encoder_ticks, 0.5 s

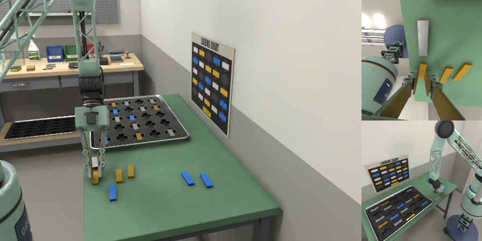R joints -50 45 136 -35 34 1, 348 213 31, -6 -57 -82, 100 -10 0, 21. Torso joints 227. Base. Camera 380 -812 651, 26 88 -39, 96 -28 0
1476,2564,3596,1647,2433,2064,21,227,0,0,2048

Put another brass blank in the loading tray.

1463,2522,3577,1704,2483,2009,10,227,0,0,2048
